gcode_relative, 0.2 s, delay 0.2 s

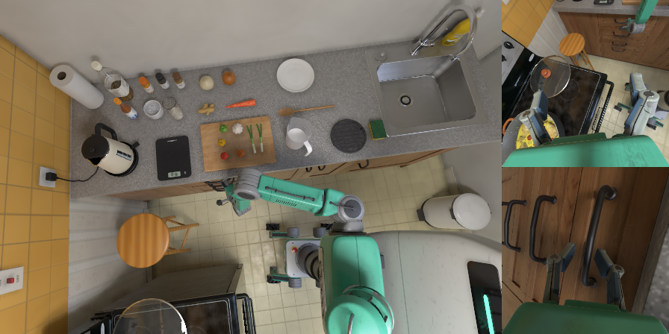R 533 -463 29, 50 -69 -52, 7 -57 82, 34. L 414 260 539, 49 -56 -67, -79 -61 -7, 116. Base. Camera 351 -251 1398, 2 -20 -98, -100 0 -2

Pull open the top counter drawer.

T1 G91 G1 X0.0 Y0.0 Z0.0 A0.0 B0.0 C0.0 S0.0
